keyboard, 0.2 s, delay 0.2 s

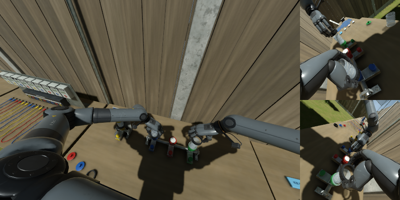R 283 572 273, 1 100 2, -95 0 30, 53, tips 17 13 123, 27 82 124, 6 82 125, -15 76 121. L 29 654 352, 1 100 -1, -96 1 27, 53, tips 17 -13 123, 27 -81 125, 6 -83 124, -15 -76 121. Base. Camera 776, 0 68 73, 100 0 0

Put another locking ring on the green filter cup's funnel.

R> f13 x15 L> x15
